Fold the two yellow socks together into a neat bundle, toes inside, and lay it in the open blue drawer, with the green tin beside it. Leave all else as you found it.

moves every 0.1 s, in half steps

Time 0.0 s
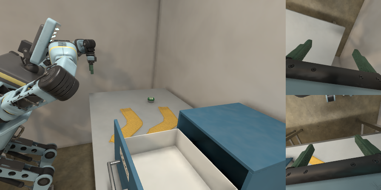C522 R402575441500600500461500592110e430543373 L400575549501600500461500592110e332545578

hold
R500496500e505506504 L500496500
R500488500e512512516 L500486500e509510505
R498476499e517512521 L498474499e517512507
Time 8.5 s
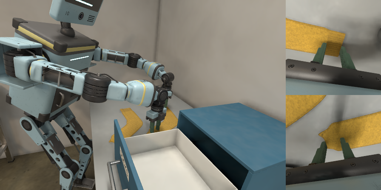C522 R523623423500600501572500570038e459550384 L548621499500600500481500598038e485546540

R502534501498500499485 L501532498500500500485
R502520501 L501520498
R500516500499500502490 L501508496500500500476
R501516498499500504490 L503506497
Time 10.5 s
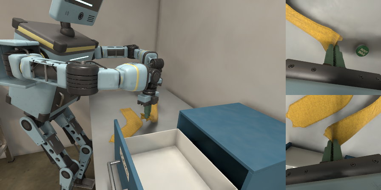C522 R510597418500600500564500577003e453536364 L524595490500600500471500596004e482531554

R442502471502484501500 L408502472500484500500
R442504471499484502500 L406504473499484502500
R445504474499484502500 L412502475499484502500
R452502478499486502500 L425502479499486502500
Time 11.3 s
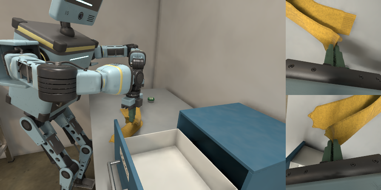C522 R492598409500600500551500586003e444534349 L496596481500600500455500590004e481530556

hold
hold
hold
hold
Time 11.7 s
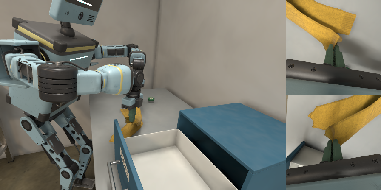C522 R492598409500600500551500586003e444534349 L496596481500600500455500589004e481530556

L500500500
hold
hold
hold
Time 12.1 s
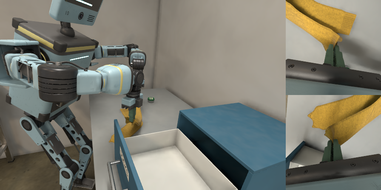C522 R492598409500600500551500586003e444534349 L496596481500600500455500589004e481530556

hold
hold
hold
hold
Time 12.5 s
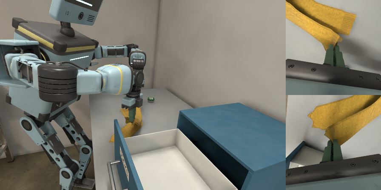C522 R492598409500600500551500586003e444534349 L496596481500600500455500589004e481530556

hold
R485518500 L485518500
R471536500 L471536498
R462548502 L465548498
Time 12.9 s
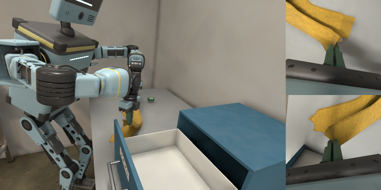C522 R488603409500600500551500586003e443536347 L492601481500600501455500589004e481532556

R463548500500502500500 L463548498498498499500
R462550502502502501500 L463552500
R466548501502500499500 L466550501496500499500
R471548500505500497500 L471548500494500498500
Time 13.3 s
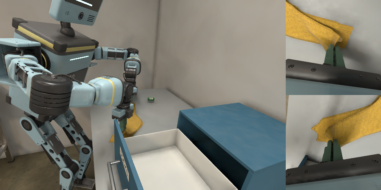C522 R481614409501600502551498586003e440542345 L485612481501600498455502589004e481538556

R475546501505500495500 L475546501493500496500
R477544502505500495500 L477542500493500496500e496520505
R481538501505500497540e486516490 L481536501495500496540
R491522495504500499540e491506493 L491522504496500499540
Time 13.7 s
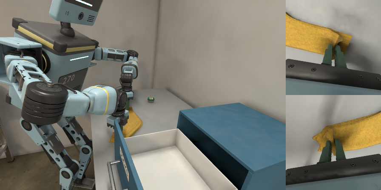C522 R476623409503600506552493585019e436547342 L480621481503600494455507589016e480542558

R498506491502500499536 L500508508498500499540
R499504489500500500500 L501504511
R498506493 L500504508
R497512495 L496510505
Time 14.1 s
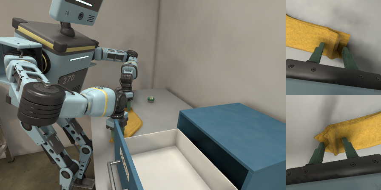C522 R476624408503600506552493585048e435547341 L480622483504600494455507589049e479543560

R499514498 L498516501
R500514500 L500516500
R500516500500500500490 L500514500500500500488
R502516501500500500490 L502508499
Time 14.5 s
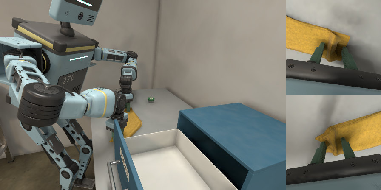C522 R476625407504600506552493585038e435548341 L480625483504600494455507589039e479545559

R501516504502500501490 L503504497499500502477
R503516505502500501490 L504504495
R503516505502500501490 L504504495500500500490
R501516504502500501490 L504504495500500500490
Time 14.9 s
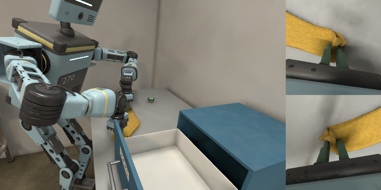C522 R477625409504600506551492585020e435548341 L480625482503600493455507589014e480545559

R501516502499500502490 L505504495500500500493
R501516504499500502490 L505504495500500500493
R501516502499500502494 L503504497502500501495
R499516502499500502495 L503504497
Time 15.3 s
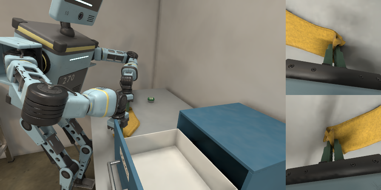C522 R477625410504600506551492586006e436548342 L481625481503600494455507589006e480545558

R499516502 L504504495
hold
R500516500
R500516500499500502490
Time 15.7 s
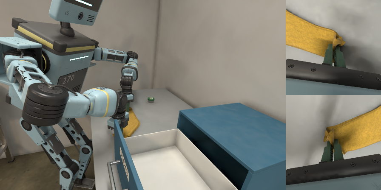C522 R477625410504600506551493585005e436548342 L481625481503600494455507589006e480545557

hold
hold
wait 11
R502492509499496502500 L502502501492498498500
R505466518499490502500 L502500501485498496500
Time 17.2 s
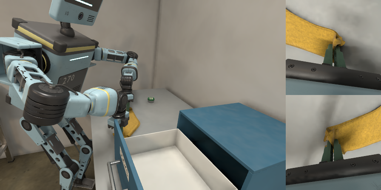C522 R477623411503600506550493586005e437548343 L481625481504599490455510589006e480546558

R514446537498484501500 L502496501481500493500
R518442553498480501500 L500494500481500493500
R522452562498480501500 L500496500481500493500
R522464569498480501500 L500498500483500493500
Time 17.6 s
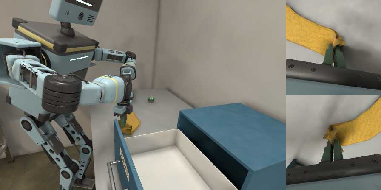C522 R481612422502600505537495593005e444543350 L481624481510597477456525586006e476547566

R527476574496478501500e549484568 L500498500483500493500
R528488577496478501500e546488573 L500498500483500495500
R526500578498478501500e541500576 L500500500483500495500
R526512576498478499500e534508576 L500500500483500493500
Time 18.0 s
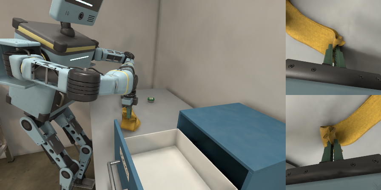C522 R487610439500600502522498598005e454541366 L481623481514593465458537583006e471548572

R524532569498478499500 L500502500485500494500
R522544562498478499500 L500500500488500497500
R513550541498482501500 L500502500494500498500
R508548523498486499500
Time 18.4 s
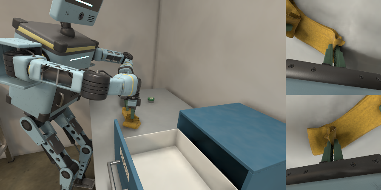C522 R491619450500600500507500600005e459546381 L481623481516590459459544580006e468549576

R504530509
R501510504500498500500
R500502500
hold
hold
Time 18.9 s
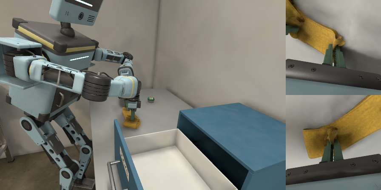C522 R491622451500600500506500600005e459548383 L481623481516590459459544580006e468550576

hold
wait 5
R500498500500498500524
R499496502500500500500
R501492504
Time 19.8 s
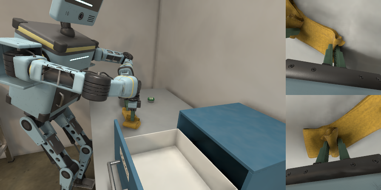C522 R491621451500600500506500600024e459548383 L481623481516590459459544580006e468550576

R500484506
R501464504
R500446500 L500496500502500501500
R500428485 L502478494508504502500
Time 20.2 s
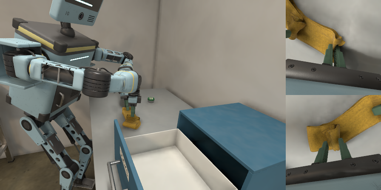C522 R491612452500600500506500600029e459544382 L481623481516591461459542581006e468549576

R497416468 L502458486514508502500
R494420446 L505450476520512502500e541458451
R493428429 L506452471524514503500
R493434421 L508458465526514505500
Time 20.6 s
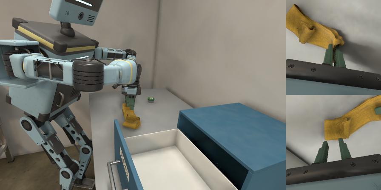C522 R490595439500600500506500600029e457535371 L482612476511596474466528590006e476542567

R491434421 L509464461526514505500
R491434423 L510472459526514503500
R493434423 L510478457526514503500
R493436421501500502500 L510484457526514505500
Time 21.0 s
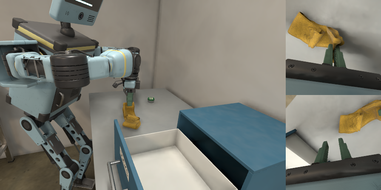C522 R488581422500600500505500600029e449527357 L484607467506599492475509596006e484535549

R492440417e454468441 L508488457526514505500
R492452412 L508494457524516503500
R491460406 L509498455524516503500
R492472402 L510504457526514503500
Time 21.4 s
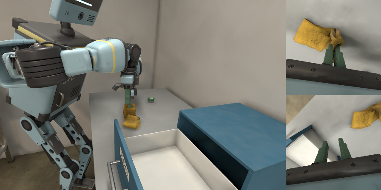C522 R487571402500600501505499600029e439523344 L486605457503599510485490598006e488533529

R494482405 L510508457526514503500
R495488422 L508516459524514505500
R495492445 L507522462524514505500
R498496470 L507528467524514503500
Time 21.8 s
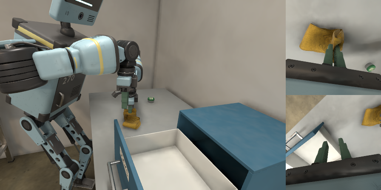C522 R486568387500600501505499600029e429523335 L488609448501596528496472596006e486535509

L507536469524514503500
L505542476522514502500
L502540486516510502500
L500526494508506502500
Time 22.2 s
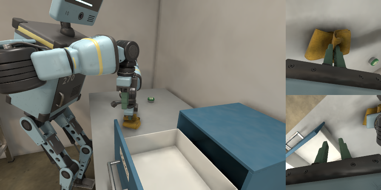C522 R486569387500600500505500600029e429523335 L489617444502591542505458591006e482541494

L501510498
hold
hold
R500500500
L500500500500500500522
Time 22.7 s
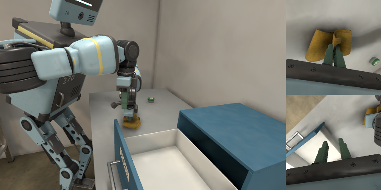C522 R486568387500600500505500600029e429523335 L489618444502591542505458591006e481542493

L500498500498500499500
L501496498494500500500
L501492496489500501500
L499488496483500501500
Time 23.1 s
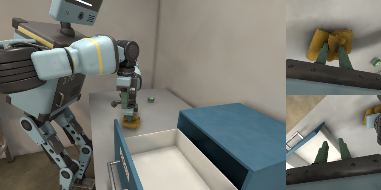C522 R486568387500600500505500600029e429523335 L489617443502593538505462592028e482541495

L501470496479500500500
R499500502500500500497 L501448498479500500507e516462546
R501506517498500499500 L509438519479500502500e518456568
R503514540496500501500 L520442547479500502509
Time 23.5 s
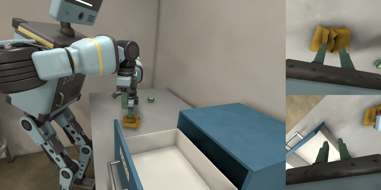C522 R486569388500600500506500600026e429523336 L489607444502597523506477597035e486534506

R506524566494500500497e542492537 L533458576483498501500
R509530586492500500494e554494551 L540476593487498502509
R509532594490500499500 L542488599491500502500
R506534595489500501497 L541492599494500500509
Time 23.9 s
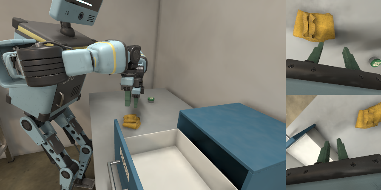C522 R487575405500600494506506600020e441523346 L497601463501599512505488599053e487530531

R506534595489500501500 L541492599494500500500
R508534596492500500497 L542490599494500500509
R508534596492500500500 L542490601494500500500e470490598
R506534595490500499496 L541490599493500502509
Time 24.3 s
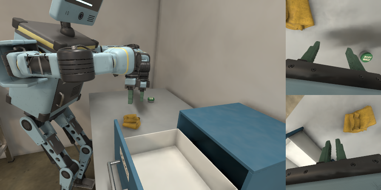C522 R489582426499599486506514599014e453525364 L506599484501600507506493600071e483529553

R506534595490500499500 L542492599493500502500
R508534596492500500500 L542496599494500500505
R508534596491500502500 L542506599494500500500
R507532593491498502500 L539520596
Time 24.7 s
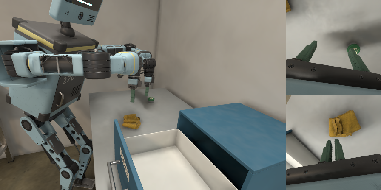C522 R490590447498598479506521598009e461529387 L515598506500600501506499600085e474530570

R506546581492498500500 L538538592498500499500
R503566561494500498503 L536554585e479518529
R503570534496500499503 L530554571
R501562513500500500495 L523542552
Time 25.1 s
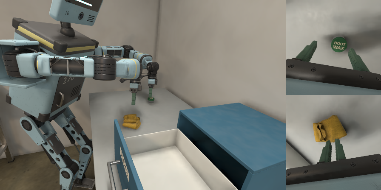C522 R491602461498596474505526596012e462536404 L523608525500600500506500600085e469534577

R500538500 L512524530
L505510512
hold
hold
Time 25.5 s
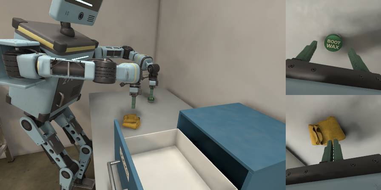C522 R490607461498597474505526597004e462539404 L525611529500600500506500600085e469536577

R502500501
hold
hold
R492516491498500499500 L500514500
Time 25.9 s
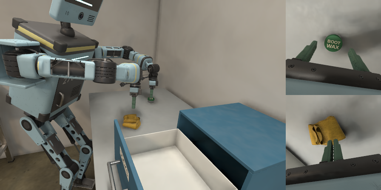C522 R491607461498597474505526597004e462539405 L525611529500600500506500600085e469536577

R486532484e501506490 L501528502
R485540481498500499500e499512487 L501532502
R488540484498500499500 L502528501
R493544490 L500528500
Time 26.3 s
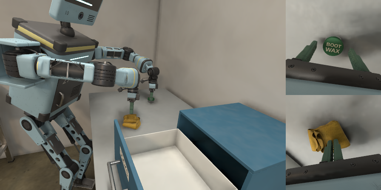C522 R488616457499596473505527596004e462541402 L525618529500600500506500600085e469538576

R497544495 L499528502
R499540498 L500526500
R499534498500500500515 L500524500
R500518492 L500514500
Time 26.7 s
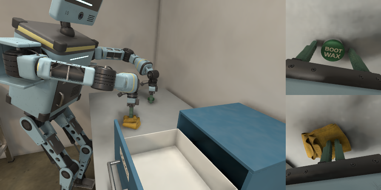C522 R488623456499596473506527596016e461546403 L525623529500600500506500600085e470541575

R499508487500500500523
R498508485
R498510485499500502515
R497508482499500502500
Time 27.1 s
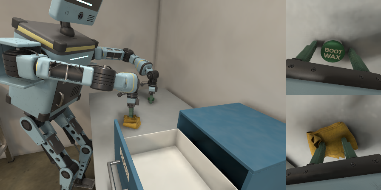C522 R488622453499596473506527596045e461545400 L525624529500600500506500600085e470541575

R496510484504500501516
R497512480506500500500
R497514482513500499515
R498514479515500500500
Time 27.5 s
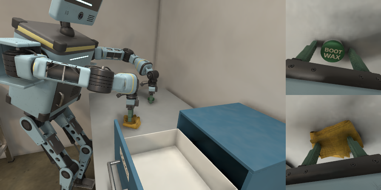C522 R487622450499598479506521598072e461545393 L525624529500600500506500600085e470541575

R497518482518498501500
R498520485523500500500
R497522489525500499500
R498520491516500501500
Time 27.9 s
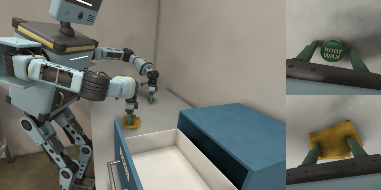C522 R487623449500600498505502600073e458547380 L525624529500600500506500600085e470541575

R498516491504500501500
hold
hold
hold
hold
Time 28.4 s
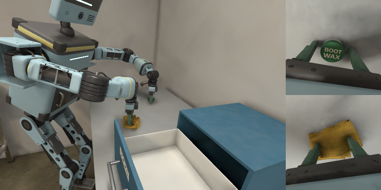C522 R487623449500600500505500600073e458547379 L525624529500600500506500600085e470541575

L502500499
L503500497
hold
hold
hold
